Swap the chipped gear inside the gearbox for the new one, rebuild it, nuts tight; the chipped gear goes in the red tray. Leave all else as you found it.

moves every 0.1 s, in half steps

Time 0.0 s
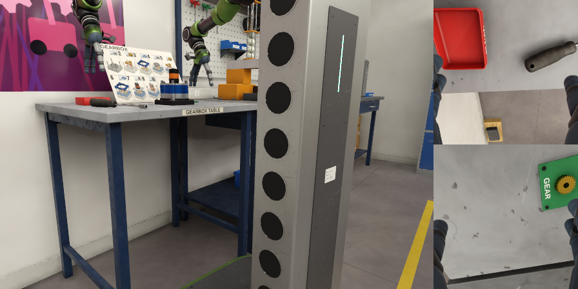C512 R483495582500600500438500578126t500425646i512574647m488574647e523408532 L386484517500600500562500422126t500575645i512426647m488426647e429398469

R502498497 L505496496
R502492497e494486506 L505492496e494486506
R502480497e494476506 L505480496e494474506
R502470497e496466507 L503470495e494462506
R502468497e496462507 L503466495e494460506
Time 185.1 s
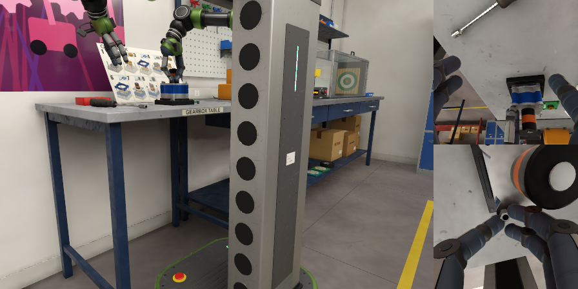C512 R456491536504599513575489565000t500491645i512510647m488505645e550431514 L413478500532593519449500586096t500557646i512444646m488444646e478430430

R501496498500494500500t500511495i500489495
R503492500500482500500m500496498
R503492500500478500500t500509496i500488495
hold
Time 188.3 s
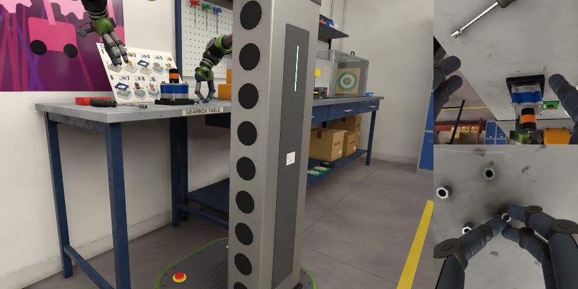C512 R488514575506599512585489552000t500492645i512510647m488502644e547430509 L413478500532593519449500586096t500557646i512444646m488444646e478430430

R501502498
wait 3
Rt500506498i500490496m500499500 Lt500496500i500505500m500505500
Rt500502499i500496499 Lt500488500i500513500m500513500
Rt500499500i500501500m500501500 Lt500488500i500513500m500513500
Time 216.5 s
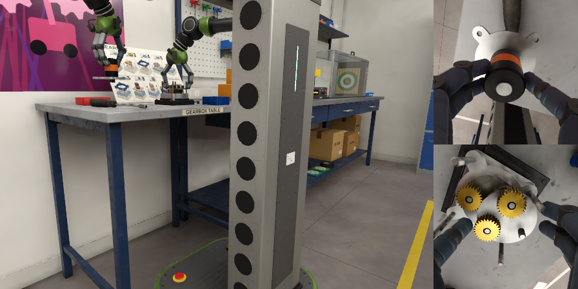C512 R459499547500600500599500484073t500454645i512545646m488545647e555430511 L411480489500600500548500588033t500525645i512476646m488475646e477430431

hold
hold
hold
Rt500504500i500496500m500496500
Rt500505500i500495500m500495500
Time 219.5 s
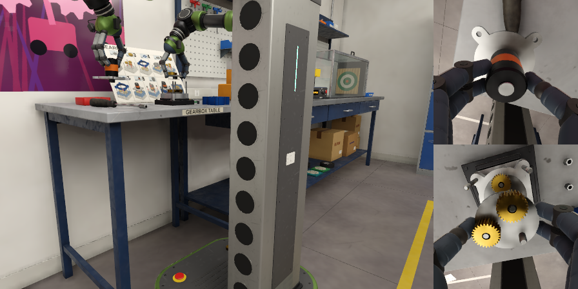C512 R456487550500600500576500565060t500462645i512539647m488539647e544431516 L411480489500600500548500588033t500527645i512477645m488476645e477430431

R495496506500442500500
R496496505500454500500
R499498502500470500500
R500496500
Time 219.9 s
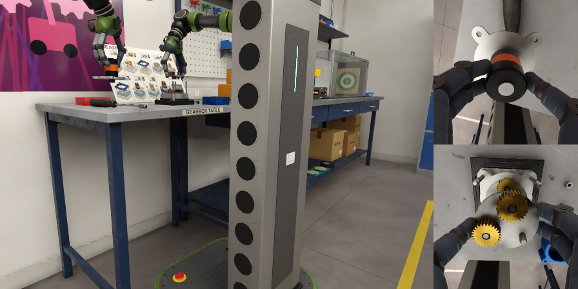C512 R455487550500600500558500582060t500462645i512539647m488539647e539431519 L411480489500600500548500588033t500527645i512477645m488476645e478430431

hold
hold
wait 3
R503500500
R503504500
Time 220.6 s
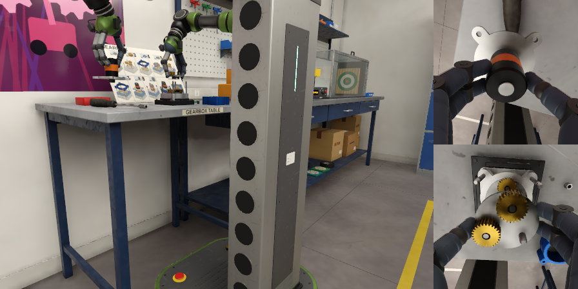C512 R455487550500600500557500582060t500462645i512539647m488539647e538431519 L411480489500600500548500588033t500527645i512477645m488476645e478430431

R503510500502500501500
R501512498
R501512498
R501512498502500501500
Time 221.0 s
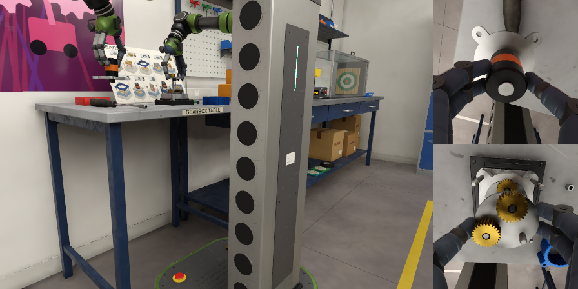C512 R455489550500600501557500582060t500462645i512539647m488539647e539431519 L411480489500600500548500588033t500527645i512477645m488476645e478430431

R501512498
R502512497502500501500
R504512498
R504512498503500502500
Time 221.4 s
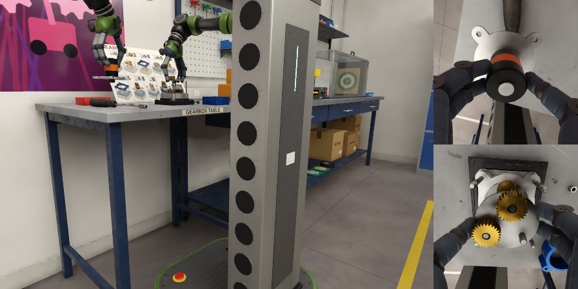C512 R455491550499600501557499582060t500462645i512539647m488539647e539431519 L411480489500600500548500588033t500527645i512477645m488476645e478430431

R503512500
R501512498
R501512498
R501514498
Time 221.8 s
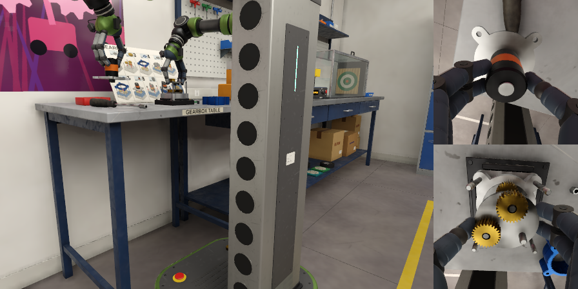C512 R455494550499600502557499582060t500462645i512539647m488539647e539431519 L411480489500600500548500588033t500527645i512477645m488476645e478430431

R503512500
R503512500
R503512500
R501512498
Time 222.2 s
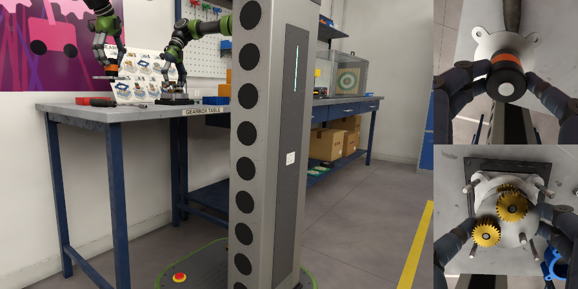C512 R455496550499600502557499582060t500462645i512539647m488539647e539431519 L411480489500600500548500588033t500527645i512477645m488476645e477430431

R501512498
R501512498
R501512498
R503512500
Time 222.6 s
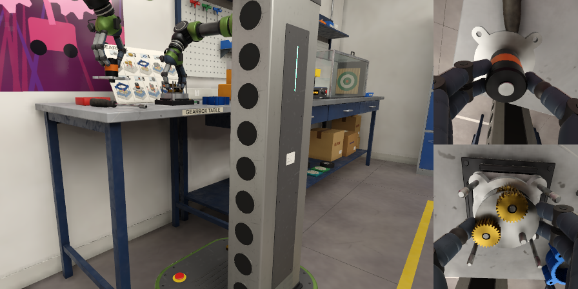C512 R455499550499600502557499582060t500462645i512539647m488539647e539431519 L411480489500600500548500588033t500527645i512477645m488476645e478430431

R503508500
hold
hold
hold
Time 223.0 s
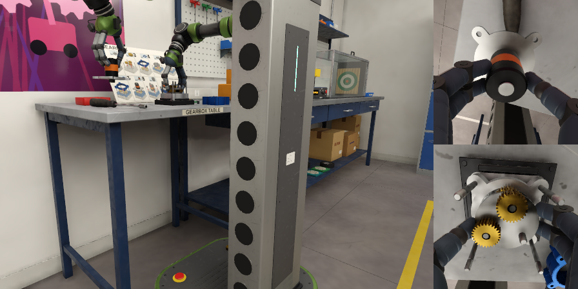C512 R455500550498600502557499582060t500462645i512539647m488539647e539431519 L411480489500600500548500588033t500527645i512477645m488476645e478430431

R501500498t500514498i500488498m500489498
Rt500505500i500496500m500496500
Rt500499500i500501500m500501500
Rt500498500i500502500m500502500 Lt500471488i500521492
Rt500497500i500503500m500503500
Rt500497500m500503500
Ri500502500
Rt500498500i500501500m500501500
R503496500
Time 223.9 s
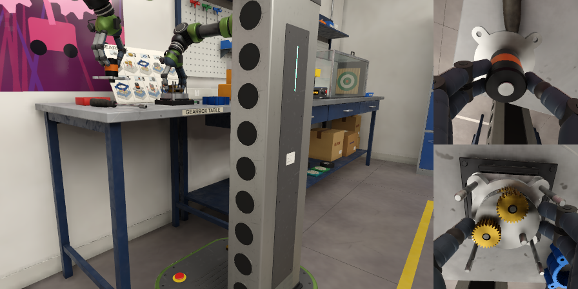C512 R455500550498600502557499582068t500457645i512543647m488543647e538431519 L411480489500600500548500588033t500526645i512477645m488476645e477430431

R503488500
R503476500
R501456498
R505436496
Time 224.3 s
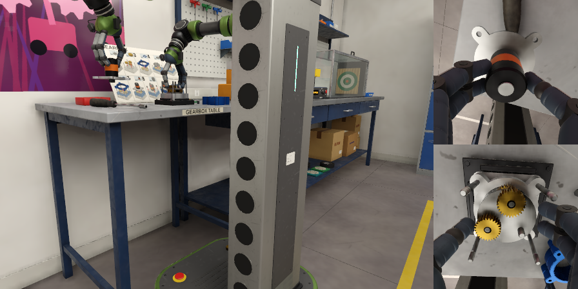C512 R455496550498600502557499582069t500457645i512543647m488543647e539431519 L411480489500600500548500588033t500526645i512477645m488476645e477430431

R522428492500498500500
R545432484498494499500
R577446476498492499500
R604462467498488499500
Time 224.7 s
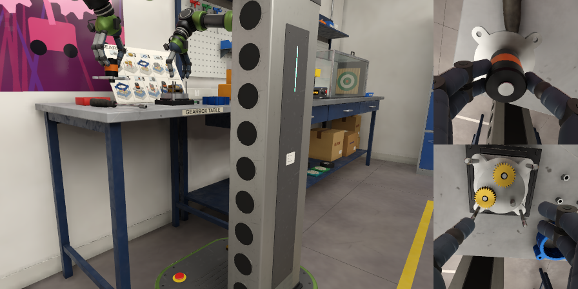C512 R462486548498600502554499584069t500457645i512543647m488543647e544431516 L411480489500600500548500588033t500526645i512477645m488476645e477430431

R621474462498486499500
R627480460497486498500
R626482458498486496500
R622482460498486496500
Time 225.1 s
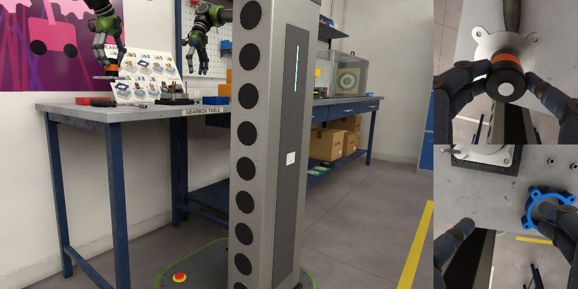C512 R482482542499600501547500588069t500457645i512543647m488543647e558429505 L411480489500600500548500588033t500526645i512477645m488476645e477430431

R607484464500486497500
R589488470498488499500
R559492480
R531496489 Lm500522492
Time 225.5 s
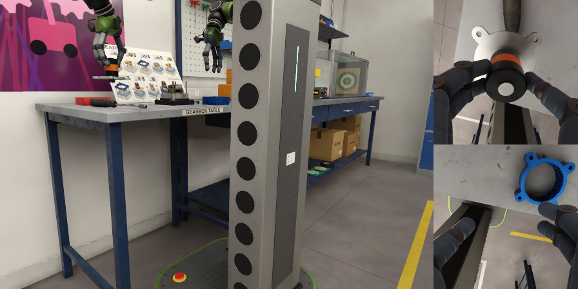C512 R496480537499600500542500591069t500457645i512543647m488543647e566425494 L411480489500600500548500588033t500526645i512477645m488476645e477430431

hold
hold
hold
B498500500
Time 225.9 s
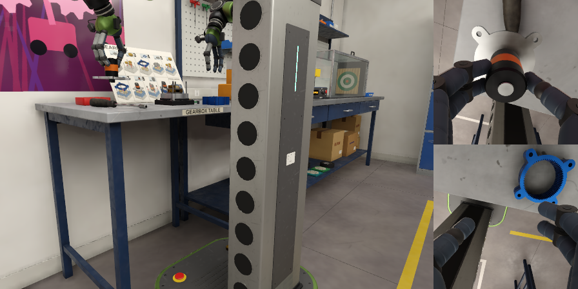C512 R496480537500600500542500591069t500457645i512543647m488543647e566425493 L411480489500600500548500588033t500526645i512477645m488476646e477430431

B490500500
B479500500
B466500500
B455500500
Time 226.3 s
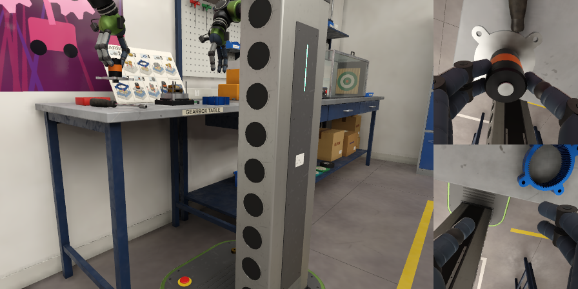C512 R503480531500600500542500591069t500457645i512543647m488543647e572424488 L417481483500600500548500588033t500526645i512477645m488476646e483430425

B445500500
B439500500
B434500500
B431500500
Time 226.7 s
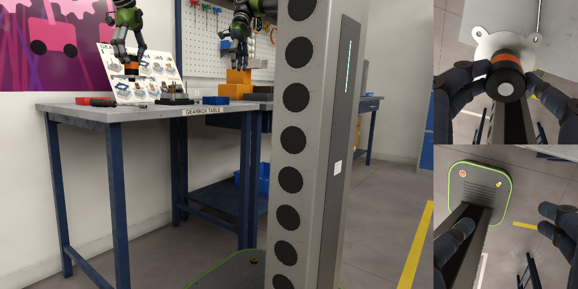C512 R522480512500600500542500591069t500457645i512543647m488543647e589424471 L436480464500600500548500588033t500526645i512477645m488476646e500430408

B431500500
B434500500
B439500500
B445500500
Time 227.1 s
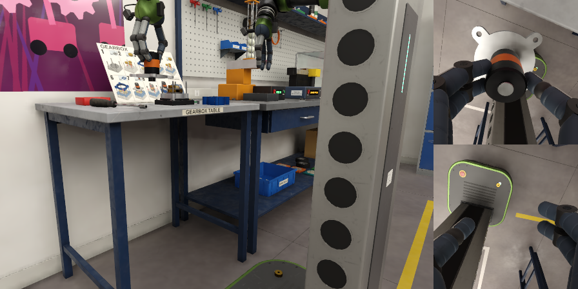C512 R541480493499600500542500591069t500457645i512543647m488543647e608425452 L455480446499600500548500588033t500526645i512477645m488476646e519430390

B454500500
B464500500
B476500500
B488500500
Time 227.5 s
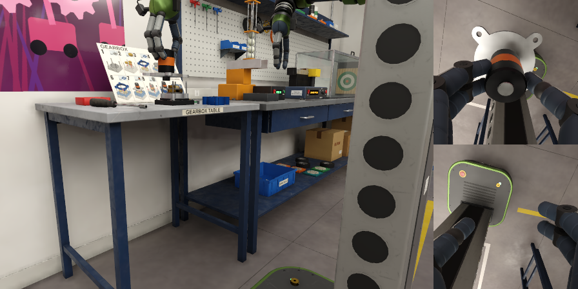C512 R551480484499600500542500591069t500457645i512543647m488543647e620425441 L465480436499600500548500588033t500526645i512477645m488476646e531430379

hold
hold
hold
hold
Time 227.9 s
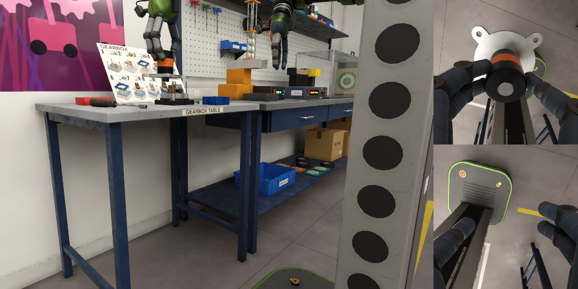C512 R549480485500600500542500591069t500457645i512543647m488543647e620425441 L464480437500600500548500588033t500526645i512477645m488476646e531430378

hold
hold
hold
hold
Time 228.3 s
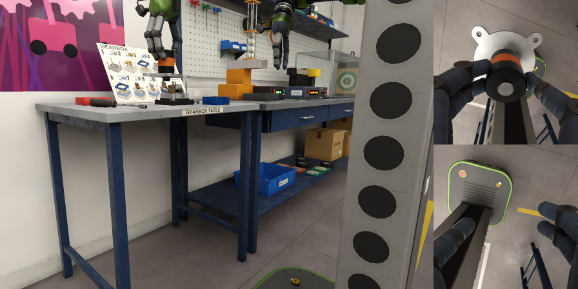C512 R550480484500600500542500591069t500457645i512543647m488543647e620425441 L465480436499600500548500588033t500526645i512477645m488476646e531430378

hold
L500498500
R501504498 L501502498
R502510497e500512500 L502508497e500512500
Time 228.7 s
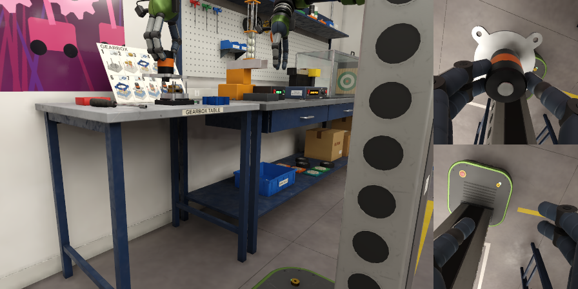C512 R550480484500600500542500591069t500457645i512543647m488543647e620425441 L464481437500600500548500588033t500526645i512477645m488476646e531430378

R504520498e500522500 L504516498e500522500
R503528500e500532500 L503524500e500532500
R503536500e500538500 L503532500e500538500
R500544500e500546500 L500540500e500546500
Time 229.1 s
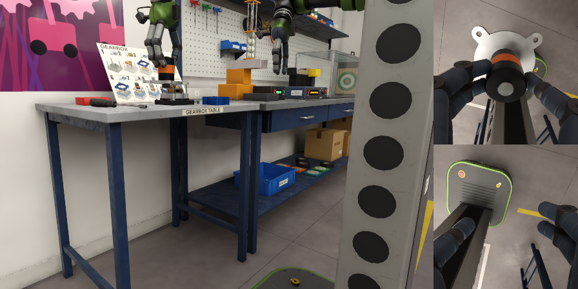C512 R550485484500600500542500591069t500457645i512543647m488543647e620429441 L465485436500600500548500588033t500526645i512477645m488476646e531434378

R501554498e500552500 L500550500e500552500
R501560498e500556500 L501558498e500556500
R501566498e500556500 L501564498e500556500
R501562498e500556500 L501560498e500556500
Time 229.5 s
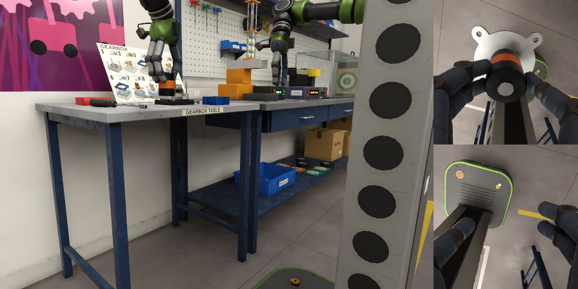C512 R550495484500600500542500591069t500457645i512543647m488543647e620437441 L465496436500600500548500588033t500526645i512477645m488476646e531442378

R501560498e500556500 L501556498e500556500
R503556500e500556500 L503550500e500556500
R503558500e500556500 L503554500e500556500
R503554500e500556500 L503550500e500556500
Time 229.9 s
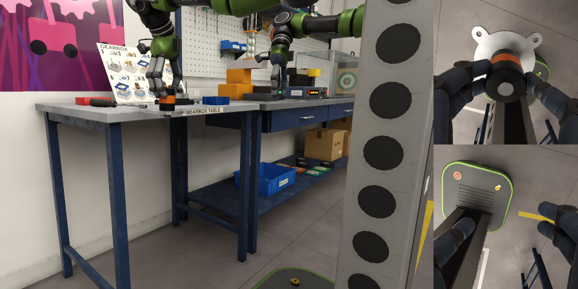C512 R550505484500600500542500591069t500457645i512543647m488543647e620446441 L465505436500600500548500588033t500526645i512477645m488476646e531452378

R501554498e500556500 L501552498e500556500
R501554498e500556500 L500552500e500556500
R501554498e500556500 L500550500e500556500
R501556498e500556500 L500552500e500556500
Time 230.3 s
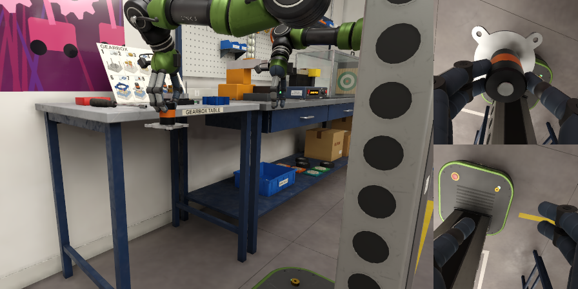C512 R550514484500600500542500591069t500457645i512543647m488543647e620455441 L465514436500600500548500588033t500526645i512477645m488476646e531461378

R500554500e500556500 L501550498e500556500
R500556500e500556500 L501554498e500556500
R502554501e500556500 L501552498e500556500
R503554500e500556500 L503552500e500556500
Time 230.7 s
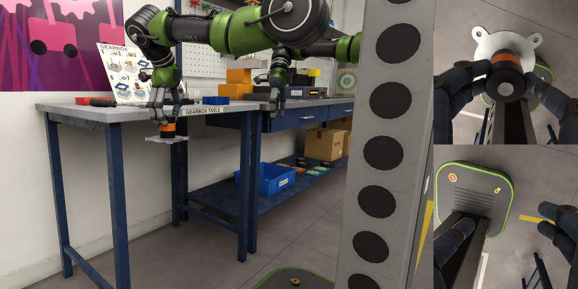C512 R550523484500600500542500591069t500457645i512543647m488543647e620465441 L465523436500600500548500588033t500526645i512477645m488476646e531470378

R503554500e500556500 L503550500e500556500
R501556498e500556500 L503552500e500556500
R501556498e500556500 L501552498e500556500
R501554498e500556500 L501552498e500556500
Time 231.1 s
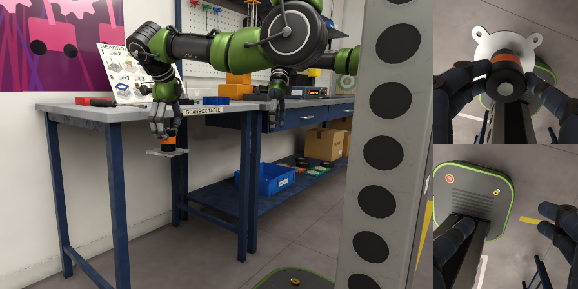C512 R550532484500600500542500591069t500457645i512543647m488543647e620474441 L465532436500600500548500588033t500526645i512477645m488476646e531479378

R501556498e500556500 L500554500e500556500
R501556498e500556500 L500552500e500556500
R501554498e500556500 L500550500t500470487i500521493m500522492e500556500
R501556498e500556500 L501552498e500556500
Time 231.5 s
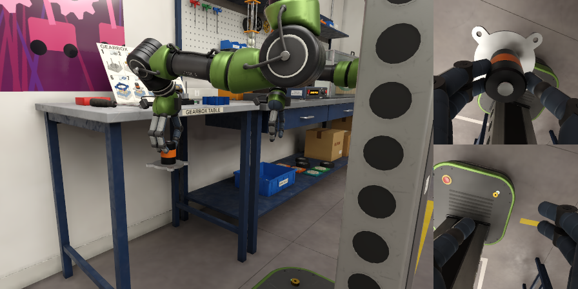C512 R550541484500600500542500591069t500457645i512543647m488543647e620483441 L465541436500600500548500588033t500526645i512477646m488476646e531488378

R503554500e500556500 L501550498e500556500
R503556500e500556500 L503552500e500556500
R502556501e500556500 L503552500e500556500
R500554500e500556500 L503550500e500556500
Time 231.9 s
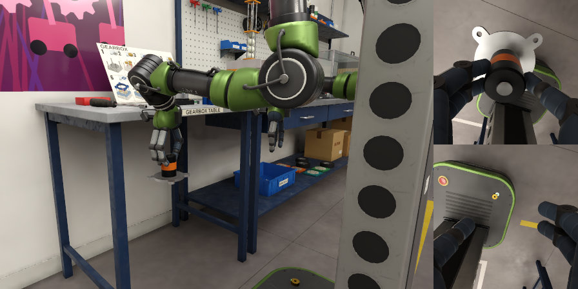C512 R550550484500600500542500591069t500457645i512543647m488543647e620492441 L465550436500600500548500588033t500525645i512476646m488475646e531497378

R500552500e500556500 L501550498e500556500
R501554498e500556500 L500552500e500556500
R501554498e500556500 L500552500e499556502
R501556498e500556500 L500554500e500556500
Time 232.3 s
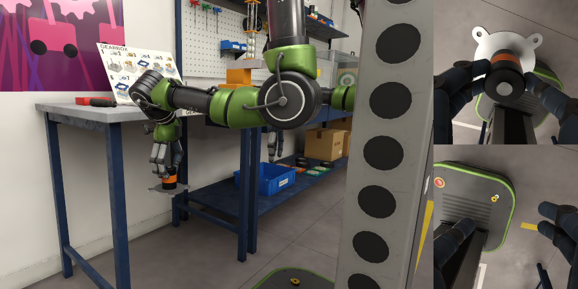C512 R550559484500600500542500591069t500457645i512543647m488543647e620501441 L465559436500600500548500588033t500525645i512476646m488475646e531506378

R501556498e500556500 L501552498e500556500
R501556498e500556500 L501554498e500556500
R501556498e500556500 L501552498e500556500
R500556500e500556500 L500552500e500556500
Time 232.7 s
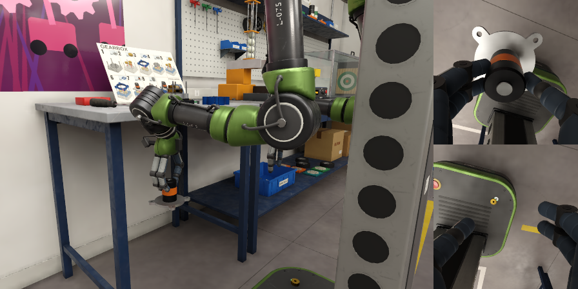C512 R550568484500600500542500591069t500457645i512543647m488543647e620510441 L465569436500600500548500588033t500525645i512476646m488475646e531515378

R502554501e500556500 L500550500e500556500
R502552501e500556500 L500548500e500556500
R503546500e500556500 L503542500e500556500
R501538498e500552500 L503534500e500552500
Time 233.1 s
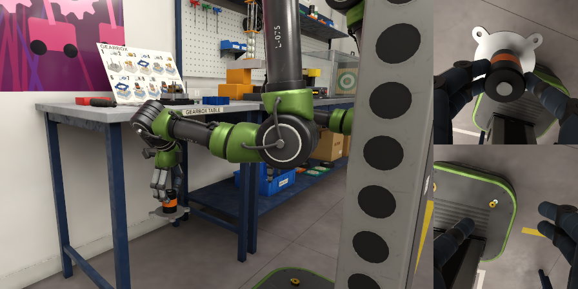C512 R550577484500600500542500591069t500457645i512543647m488543647e620519441 L465577436500600500548500588033t500525645i512476646m488475646e531524378

R501528498e500540500 L503526500e500540500
R500520500e500526500 L501518498e500526500
hold
hold
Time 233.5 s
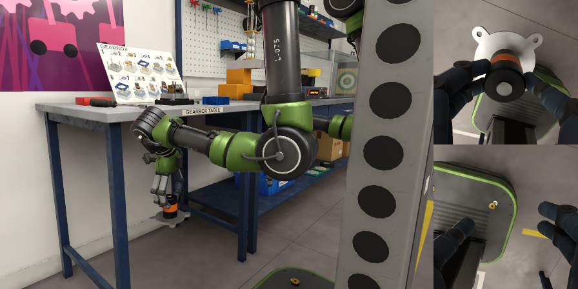C512 R550580484500600500542500591069t500457645i512543647m488543647e620524441 L465580436500600500548500588033t500525645i512476646m488475646e531530378

hold
R501502498
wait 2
R509522489500494500500t500507500i500493500m500493500
R517544478500486500500t500512500i500488500m500488500
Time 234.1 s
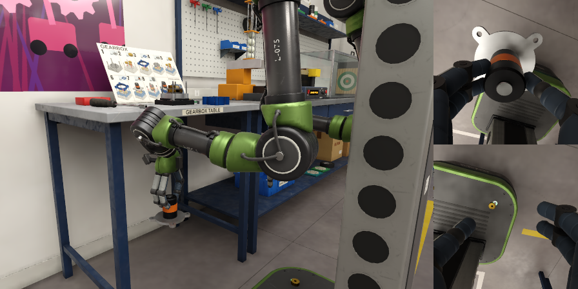C512 R551582484500600500541500591063t500460645i512540647m488540647e620524441 L465580436500600500548500588033t500525645i512476646m488475646e531530378

R527576462500478500500t500512500i500488500m500488500
R532596452500472500500t500511500i500488500m500488500
R537610445500468500500t500507499i500494499m500494499
R540616442500466500500t500502500i500497500m500497500
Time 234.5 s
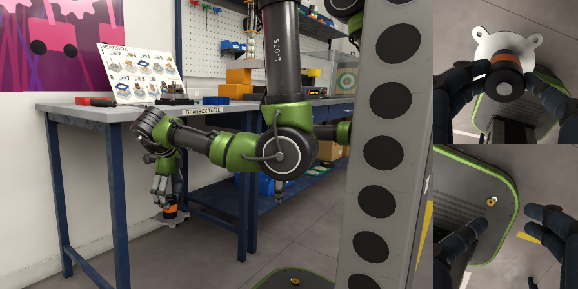C512 R556597476500600500526500597038t500472645i512528646m488528646e625523440 L465580436500600500548500588033t500525645i512476646m488475646e531530378

R541618443500464500500t500506499i500495499m500495499
R541618443500464500500t500515496i500488497m500488497
R541620443500468500500t500503500i500497500m500497500
R541620443502470501500t500496502i500502501m500502501
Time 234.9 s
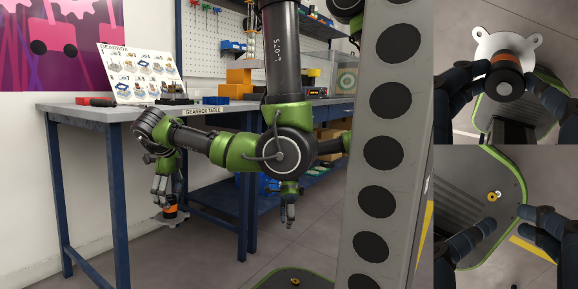C512 R562617467501600500507500600024t500480644i512521645m488521645e628522443 L465580436500600500548500588033t500525645i512476646m488475646e531530378

R537622445502470501500
R534622450499470502500t500495501
R529624459499472502500
R526624467499478502500 Lt500472488i500522492m500523492
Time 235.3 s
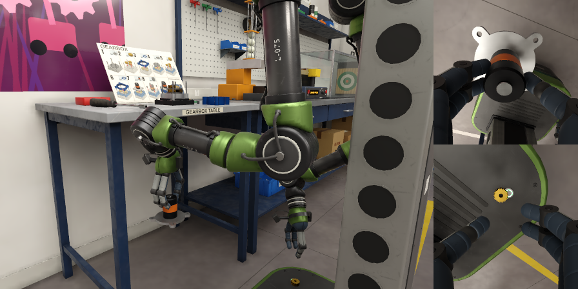C512 R567637459500600500491500600034t500473645i512525647m488525647e627524451 L465580436500600500548500588033t500525645i512476646m488475646e531530378

R517612478500484500500
R510592487500492500500
R502556494
R501528498
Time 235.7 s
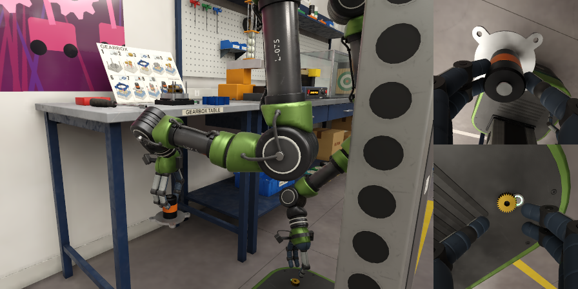C512 R569651457500600500486500599034t500473645i512525647m488525647e618528457 L465580436500600500548500588033t500525645i512476646m488475646e531530378

hold
hold
hold
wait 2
R498516499
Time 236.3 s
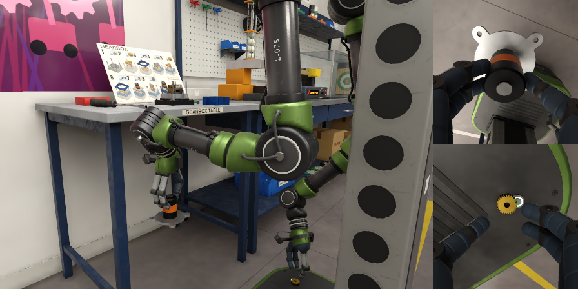C512 R569652457500600500486500599034t500473645i512525647m488525647e617528457 L465580436500600500548500588033t500525645i512476646m488475646e531530378

R496534499
R496548499
R496548499
R498538499
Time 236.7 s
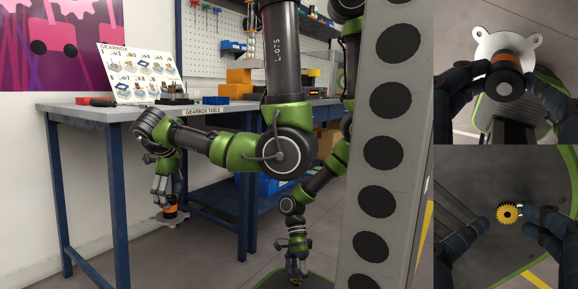C512 R568659457500600500486500599034t500473645i512525647m488525647e610530459 L465580436500600500548500588033t500525645i512476646m488475646e531530378

R500526500
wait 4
R500500500
hold
hold
